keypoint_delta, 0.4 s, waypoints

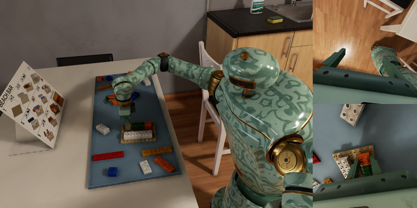R -171 754 943, 0 100 0, -6 0 100, 30. L 244 598 276, 0 100 0, -26 0 97, 110. Base. Camera 792, -3 56 83, 100 5 0

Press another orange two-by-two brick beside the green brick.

R500508499500500511501500490 L500500500 B500500500
